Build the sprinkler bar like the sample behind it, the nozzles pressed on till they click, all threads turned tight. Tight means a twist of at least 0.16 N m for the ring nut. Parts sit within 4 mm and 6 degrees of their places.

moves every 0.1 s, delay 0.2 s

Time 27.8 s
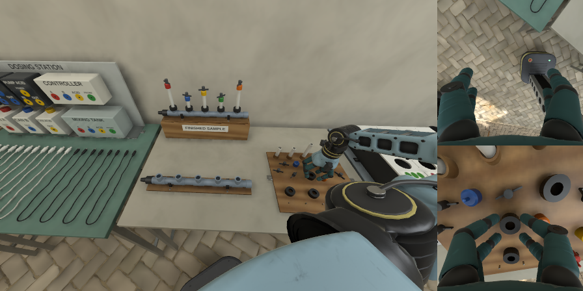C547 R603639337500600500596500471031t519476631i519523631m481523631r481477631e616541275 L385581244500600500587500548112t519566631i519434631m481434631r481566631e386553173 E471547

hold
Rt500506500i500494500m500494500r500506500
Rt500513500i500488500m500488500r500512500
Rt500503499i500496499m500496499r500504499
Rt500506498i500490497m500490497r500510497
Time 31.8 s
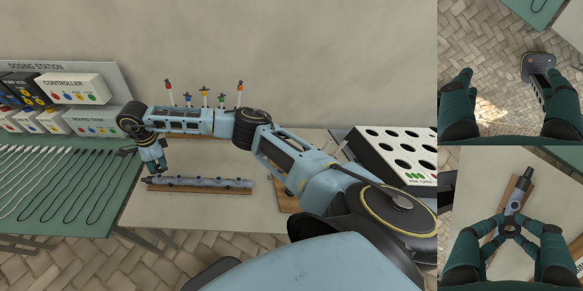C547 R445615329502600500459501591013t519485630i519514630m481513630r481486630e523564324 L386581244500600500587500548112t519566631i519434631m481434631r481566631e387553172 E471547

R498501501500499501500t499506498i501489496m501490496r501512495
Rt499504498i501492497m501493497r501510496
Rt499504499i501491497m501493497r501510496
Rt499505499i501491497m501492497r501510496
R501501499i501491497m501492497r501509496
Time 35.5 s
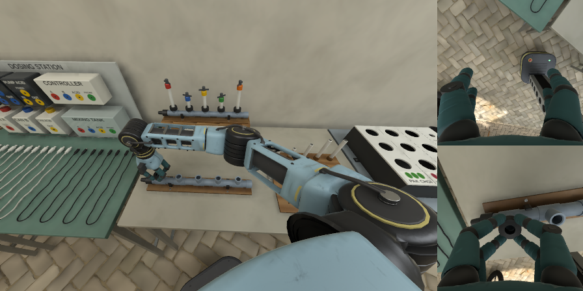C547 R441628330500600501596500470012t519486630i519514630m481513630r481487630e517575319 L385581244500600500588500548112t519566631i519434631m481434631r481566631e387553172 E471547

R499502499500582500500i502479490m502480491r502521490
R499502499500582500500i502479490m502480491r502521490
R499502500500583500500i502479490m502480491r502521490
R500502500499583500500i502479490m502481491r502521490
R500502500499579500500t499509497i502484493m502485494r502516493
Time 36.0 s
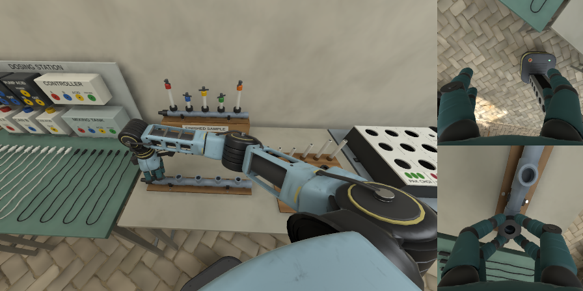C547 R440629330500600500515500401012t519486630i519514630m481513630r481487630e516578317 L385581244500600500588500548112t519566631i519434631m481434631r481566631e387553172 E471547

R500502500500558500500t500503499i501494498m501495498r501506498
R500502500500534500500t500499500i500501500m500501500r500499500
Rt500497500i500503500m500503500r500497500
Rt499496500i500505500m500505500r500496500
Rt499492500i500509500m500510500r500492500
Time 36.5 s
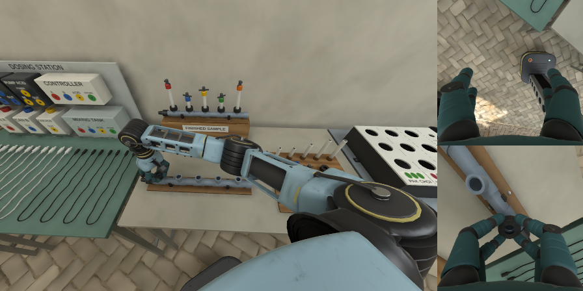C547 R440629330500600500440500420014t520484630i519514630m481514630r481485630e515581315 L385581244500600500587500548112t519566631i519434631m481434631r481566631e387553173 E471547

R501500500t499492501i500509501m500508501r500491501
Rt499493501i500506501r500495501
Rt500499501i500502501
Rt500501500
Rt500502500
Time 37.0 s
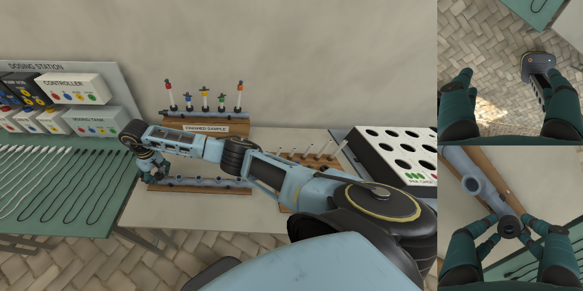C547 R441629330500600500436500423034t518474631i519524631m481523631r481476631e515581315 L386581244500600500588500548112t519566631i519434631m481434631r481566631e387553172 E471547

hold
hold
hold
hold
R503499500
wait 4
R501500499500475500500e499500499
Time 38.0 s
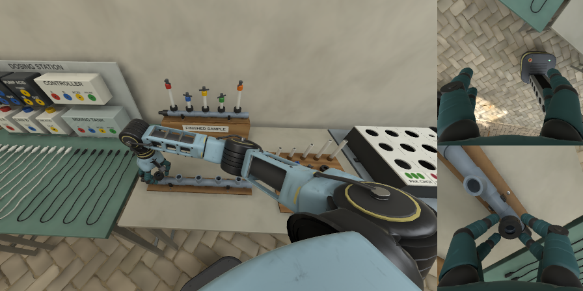C547 R441629330500600500436500423033t519476631i519524631m481523631r481476631e516581315 L386581244500600500587500548112t519566631i519434631m481434631r481566631e387553172 E471547

R501500499500450500500
R502500499500431500500
R502499500500423500500
R502499500500420501500
R501499499500419501500
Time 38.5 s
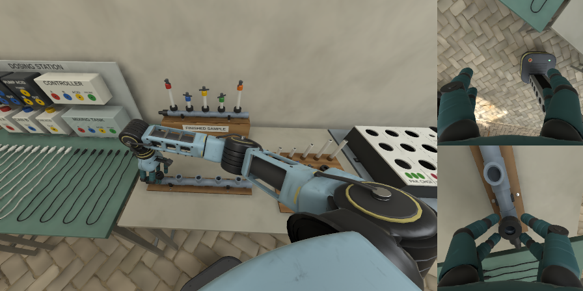C547 R441629330500600500481500402033t519476631i519524631m481523631r481476631e516581315 L386581244500600500587500548112t519566631i519434631m481434631r481566631e387553172 E471547

R502499499500418501500
R502499499500418500500
R502499500500418500500
R501499500500418500500
R501499500500418500500e499495501
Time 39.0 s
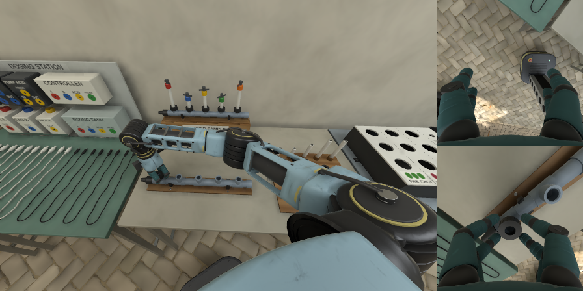C547 R441629330500600500580500440032t519476631i519524631m481523631r481476631e517576318 L386581244500600500588500548112t519566631i519434631m481434631r481566631e387553172 E471547

R502499499500418500500
R502500499500418501500
R502499500500418501500
R501499500500419501500
R502499500500419500500
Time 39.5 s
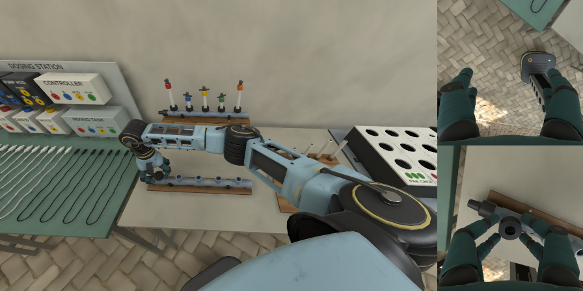C547 R441629330501600500593499536032t519476631i519524631m481523631r481476631e517574319 L386581244500600500587500548112t519566631i519434631m481434631r481566631e387553172 E471547

R501499499500418500500
R502499499500418500500
R502500499500418500500
R502499500500422500500t500506500i500493500m500495500r500506500
R501499500500443500500t500504499i500497499m500498499r500503499
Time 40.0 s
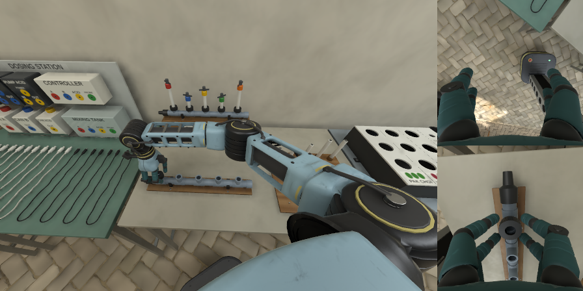C547 R441629330500600501498499600032t519476631i519524631m481523631r481476631e517570320 L386581244500600500588500548112t519566631i519434631m481434631r481566631e387553172 E471547

Rt500507498i500489497m500490498r500511497
Rt500505500i500494500m500496500r500505500
Rt500503501i500496501
Rt500501500i500498500m500498500r500502500
R502500499500499500500t500506497i500488495m500488496r500512495
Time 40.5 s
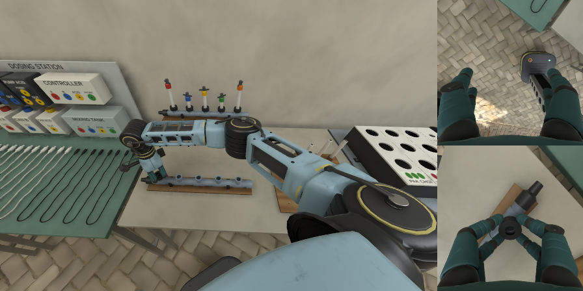C547 R441629330500600500441500581018t519483631i519517631m481517630r481483631e517569321 L386581244500600500588500548112t519566631i519434631m481434631r481566631e387553172 E471547

Rt500512494i500479490m500480491r500520490
R502500499500504500500t500513494i500478489m500479490r500521490
R502499499500525500500t500513495i500478490m500479491r500521491
R502499499500549500500m500480491
R502499499500568500500e499508497
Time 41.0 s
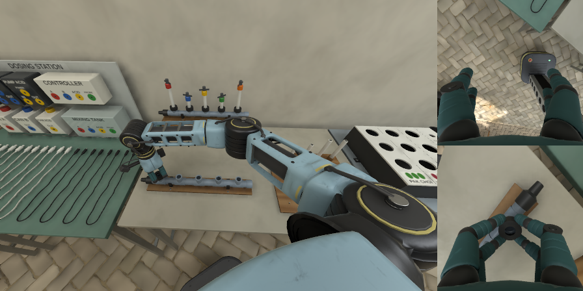C547 R441629330500600500442500582012t519486629i519514630m481514629r481486629e518569321 L386581244500600500588500548112t519566631i519434631m481434631r481566631e387553172 E471547

R502499499500577500500t499511496
R501499499500580500500
R501499499500581501500
R502499499500582500500t499512495i500478489r500521490
R502499499500582500500
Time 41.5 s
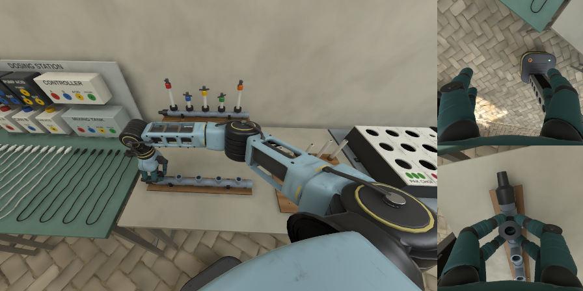C547 R441629330501600500531500595011t519487629i519514630m481514629r481487630e517571320 L386581244500600500587500548112t519566631i519434631m481434631r481566631e387553172 E471547

R502499499500582500500
R502499499501582500500e498509496
R502499499501582500500
R502499499500582500500
R501499500500582500500
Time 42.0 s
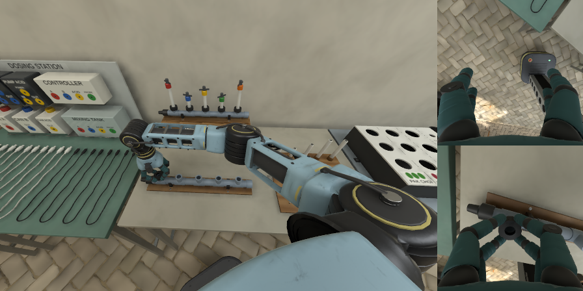C547 R441629330500600500599500514011t519487629i519514630m481513629r481486630e518573319 L386581244500600500587500548112t519566631i519434631m481434631r481566631e387553172 E471547

R502499500500582500500
R502499500500582500500
R502499499500582500500e497510494
R502499499500582500500
R502499500500582500500
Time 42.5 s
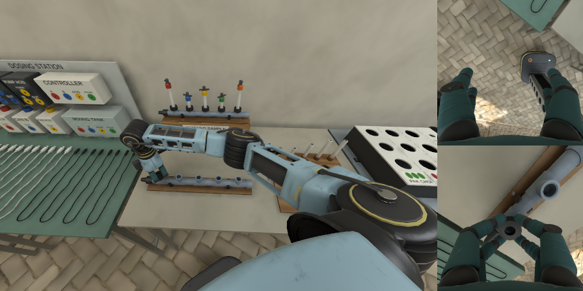C547 R441629330500600500556500417011t519487629i519514630m481513629r481486630e517577318 L386581244500600500587500548112t519566631i519434631m481434631r481566631e387553172 E471547

R502499500500582500500
R502499499500578500500t499509497i500483493m500485494r500516493
R502499499499557500500t500503499i500494498m500495498r500506498
R502499499499533500500t500499500i500501500m500501500r500499500
Rt500497500i500503500m500503500r500497500
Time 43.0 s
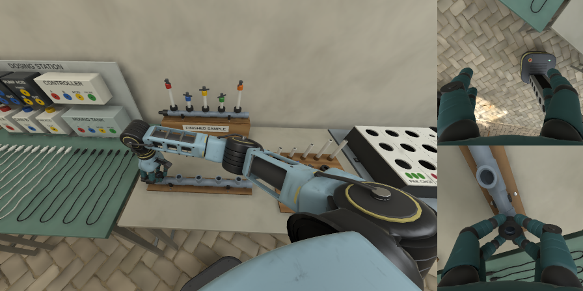C547 R441630330500600500452500412011t519487629i519514630m481514630r481486630e517581316 L386581244500600500588500548112t519566631i519434631m481434631r481566631e387553172 E471547

Rt500495500i500504500m500504500r500496500
Rt499492501i500507500m500507500r500492500
Rt499492501i500508500m500508501r500491501
Rt500495501m500507501
Ri500502501m500503501r500498501
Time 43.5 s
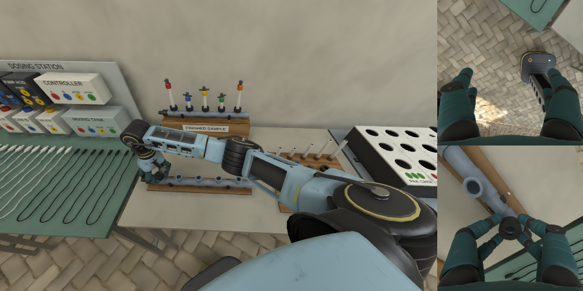C547 R441630330500600499436499423026t519479630i519521631m481520630r481479630e517582315 L386581244500600500588500548112t519566631i519434631m481434631r481566631e387553172 E471547

hold
hold
R501499500501475500500m500499500
R501499500501450500500
R501499500500431500500e499493503
R501500500500423500500
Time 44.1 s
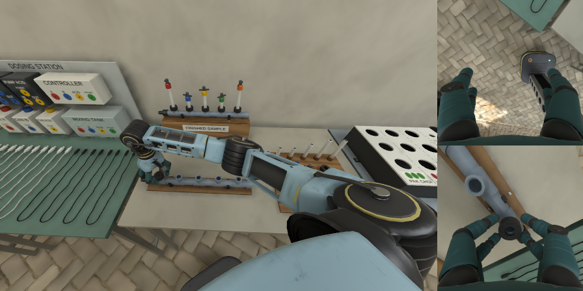C547 R441630330500600500446500416032t519476631i519524632m481524631r481476631e516582315 L386581244500600500587500548112t519566631i519434631m481434631r481566631e387553172 E471547

R501499500500420500500
R502500500500419500500
R502499500500418500500
R502499499500418501500
R502499499500418501500
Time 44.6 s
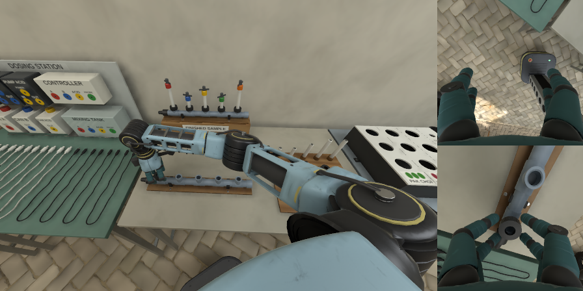C547 R441629330501600500546500411032t519476631i519524632m481524631r481476631e517578317 L386581244500600500587500548112t519566631i519434631m481434631r481566631e387553173 E471547

R501499499500418500500
R501499500500418500500
R501499500500418500500
R502499500500419500500
R502499500500419500500e500496501
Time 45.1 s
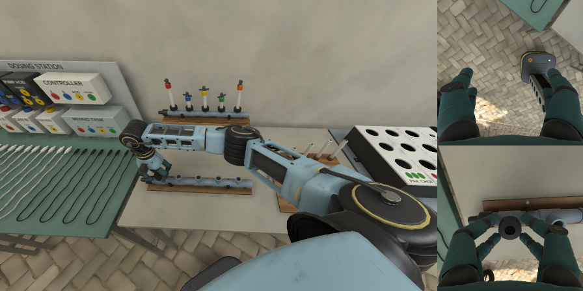C547 R441629330501600500600499503032t519476631i519524632m481524631r481476631e517574319 L386581244500600500588500548112t519566631i519434631m481434631r481566631e387553172 E471547

R502499499500418500500
R501500499500418500500
R501500500500418500500
R501499500499418500500
R502499500499418500500
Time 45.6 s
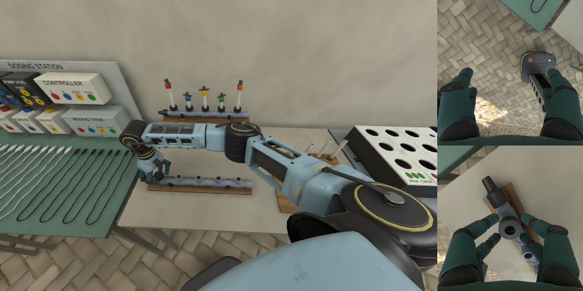C547 R441629330500600501541499591032t519476631i519524632m481524631r481476631e517572320 L386581244500600500588500548112t519566631i519434631m481434631r481566631e387553172 E471547

R501499500499423501500t500506500i500493500m500494500r500507500
R501499499500443501500t500512500i500488500m500488500r500512500
Rt500505500i500496499m500496499r500504499
R502499499500486500500t500505498i500490497m500491497r500509497
Rt499509496i500483492m500484493r500517493
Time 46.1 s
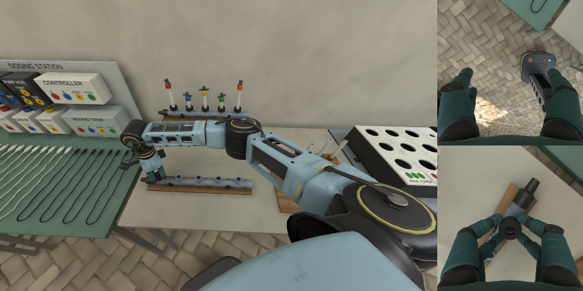C547 R441629330500600500446500584018t519483631i519517632m481517631r481483632e517569321 L386581244500600500587500548112t519566631i519434631m481434631r481566631e387553172 E471547

Rt499514494i500475488m500476489r500524489
R502499499500504500500i500477489
R502499499500525500500t500512495m500479490r500521490
R502499499500549500500
R501499499500567500500
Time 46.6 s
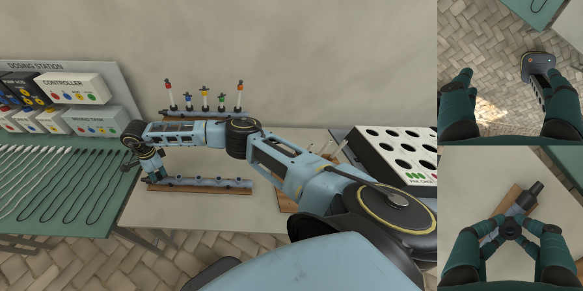C547 R441630330500600500441500581012t519486630i519514630m481514630r481486630e518569321 L386581244500600500587500548112t519566631i519434631m481434631r481566631e387553172 E471547

R501499499500576500500e498508496
R501499499500580500500
R502499499500582500500
R502499499500582500500
R502499499500582500500
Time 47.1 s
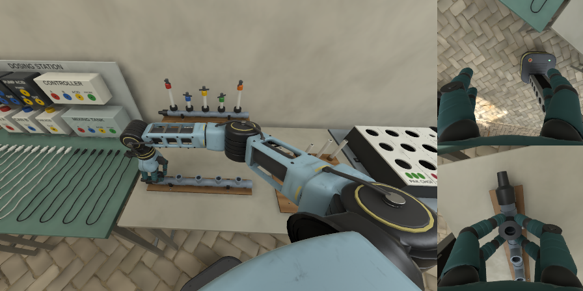C547 R441630330500600500520500598012t519486630i519514630m481514630r481486630e517571320 L386581244500600500587500548112t519566631i519434631m481434631r481566631e387553172 E471547

R502499499501582500500
R502499499501582500500
R501499499500582500500
R501499500500582500500e497510494
R502499500500582500500
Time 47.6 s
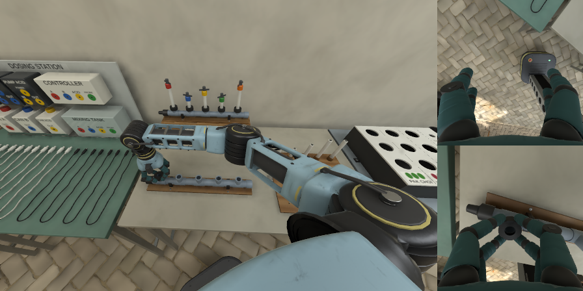C547 R441630330500600500599500514012t519486630i519514630m481514630r481486630e518574319 L386581244500600500587500548112t519566631i519434631m481434631r481566631e387553172 E471547

R502499500500582500500
R502499500500582500500
R502499500500582500500
R502499499500582500500
R502499499500582500500
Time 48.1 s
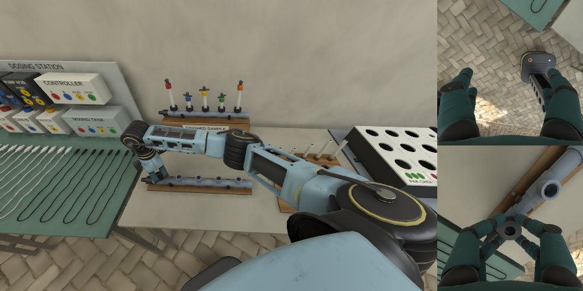C547 R441630330500600500556500417012t519486630i519514630m481514630r481486630e517578318 L386581244500600500587500548112t519566631i519434631m481434631r481566631e387553172 E471547

R502499499499582500500
R502499499499578500500t499509497i500484493m500484493r500516493
R502499499500557500500t500503499i500494498m500495498r500506498e496508494
R502499499500533500500t500499500i500501500m500501500r500499500
R502499499t500497500i500503500m500503500r500497500
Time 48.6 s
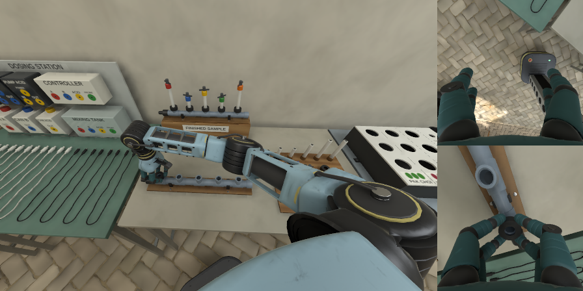C547 R441630330500600500452500412012t519486630i519514630m481514630r481486630e517581316 L386581244500600500588500548112t519566631i519434631m481434631r481566631e387553172 E471547

Rt500495500i500504500m500504500r500495500
Rt500492500i500508500m500507500r500492500
Rt500494501i500508500m500508500r500491500
Ri500505500m500505500r500495500
Rt499499501m500502501
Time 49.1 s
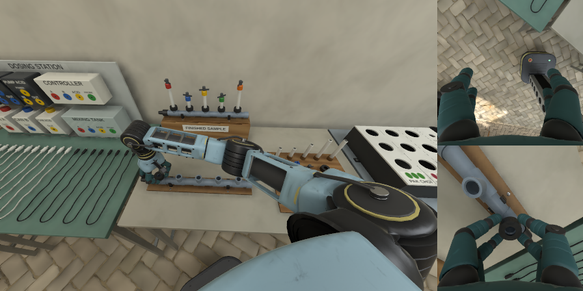C547 R441630330500600500436500423026t519478630i519521631m481521630r481479631e517582315 L386581244500600500587500548112t519566631i519434631m481434631r481566631e387553172 E471547

R501499500
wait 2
R501499499500475500500
R501499499500450500500
R501499500500431500500
R502500500500423500500
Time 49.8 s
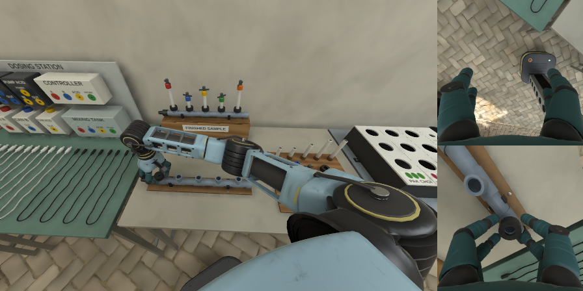C547 R441630330500600500446500416032t518476631i519524631m481524631r481476631e516582315 L386581244500600500588500548112t519566631i519434631m481434631r481566631e387553172 E471547

R502499500500420500500
R502500500500419500500
R501499500500418501500
R501499500500418500500e500493502
R501499500500418501500
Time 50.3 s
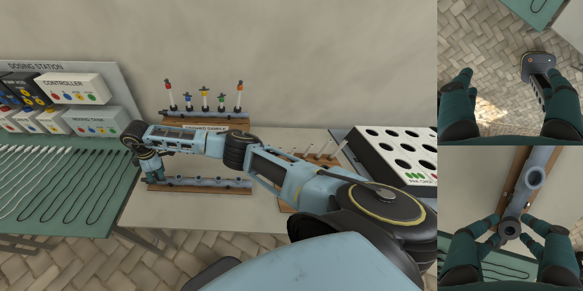C547 R441630330501600500546499411032t518476631i519524631m481524631r481476631e517578317 L386581244500600500588500548112t519566631i519434631m481434631r481566631e387553172 E471547

R502499499500418500500
R502499499500418500500
R502499500500418500500
R501500500500419501500
R501499500500419501500
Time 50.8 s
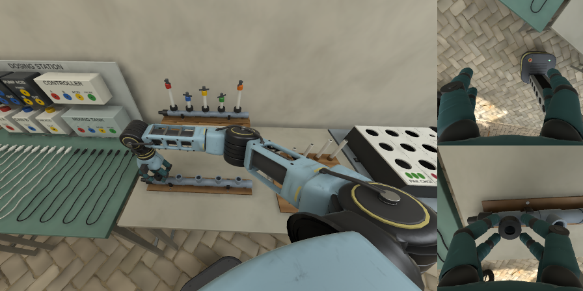C547 R441630330501600500600499503032t518476631i519524631m481524631r481476631e517575319 L386581244500600500587500548112t519566631i519434631m481434631r481566631e387553172 E471547

R502499500500419501500
R502499499500418500500
R502499499500418500500
R501500499500418500500
R501499500500418500500
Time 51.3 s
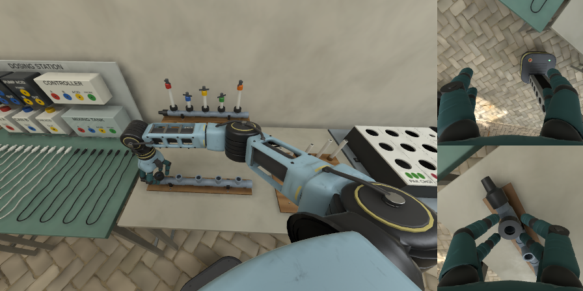C547 R441630330500600500541500591032t518476631i519524631m481524631r481476631e517571320 L386581244500600500587500548112t519566631i519434631m481434631r481566631e387553172 E471547

R501499500500422500500t500506500i500495501m500493500r500505501e499497500
R501499500500443500500t500512500i500489501m500488500r500511501
Rt500508500i500489500m500492500r500511500
R501500499500486500500t500503500i500494500m500494500r500506500
Rt500504498i500495498m500495498r500504498
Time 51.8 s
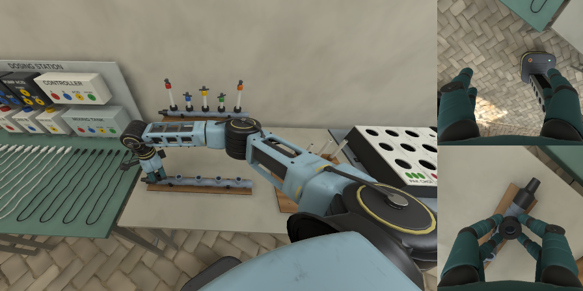C547 R441630330500600501451500587022t518482631i519520632m481519631r481480631e517569321 L386581244500600500587500548112t519566631i519434631m481434631r481566631e387553172 E471547

Rt500510496i500486494m500486494r500513494
Rt500513495i500481492m500481492r500518492
Ri500482492
R502499499500504500500m500483493
R502499499500525500500
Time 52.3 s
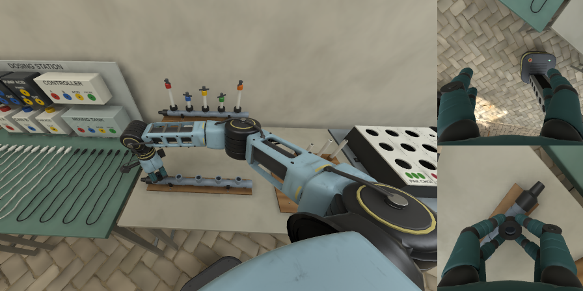C547 R441630330500600501440500580013t519486631i519515631m481514631r481485631e517569320 L386581244500600500588500548112t519566631i519434631m481434631r481566631e387553172 E471547

R502499499500549500500
R502499499500568500500
R502499499500577501500i500482492m500482492r500517493
R502499500500580501500t499512495i500479491m500480491r500519492
R502499500500581500500t499514494i500477489m500478489r500521490
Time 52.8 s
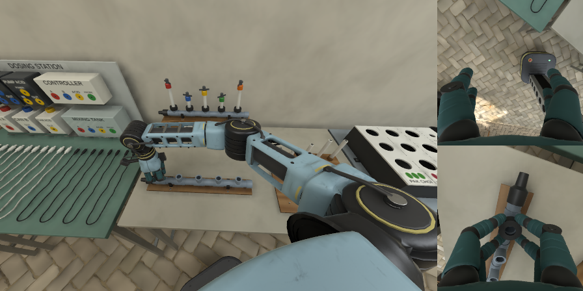C547 R441630330500600500487500599012t519487631i519515631m481514631r481486630e517570320 L386581244500600500587500548112t519566631i519434631m481434631r481566631e387553172 E471547

R502499500500582500500t499515493i500476488m500477488r500522489e498509496
R501499499500582500500
R501499499500582500500i500477489m500478489
R501499499500582500500
R502499499500582500500
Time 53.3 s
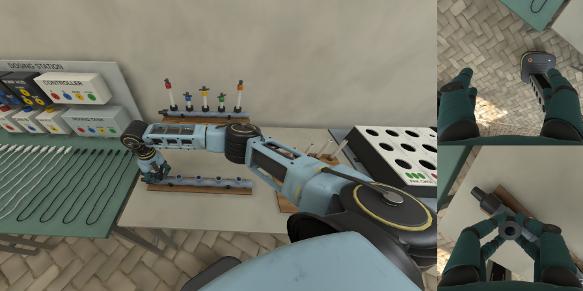C547 R441630330500600500576500565011t519487630i519514631m481513631r481486630e517573319 L386581244500600500587500548112t519566631i519434631m481434631r481566631e387553172 E471547

R502499499500582500500
R502499499500582500500
R502499500500582500500e497511494
R502499500500582500500
R502499499500582500500
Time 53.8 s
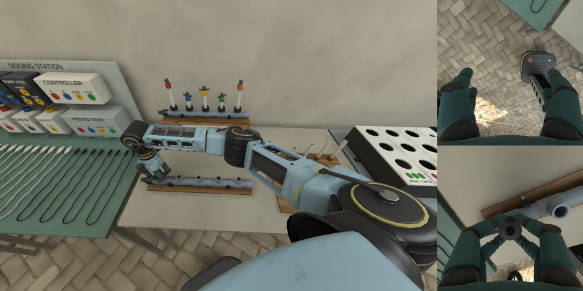C547 R441630330500600500586500450011t519487630i519514631m481513631r481486630e518575318 L386581244500600500587500548112t519566631i519434631m481434631r481566631e387553172 E471547

R502499499500582500500
R502499499500582500500
R502499500500582500500
R502499499500578500500t499511496i501483492m501483492r501517493
R502499499500557500500t500504499i500494498m500494498r500506498
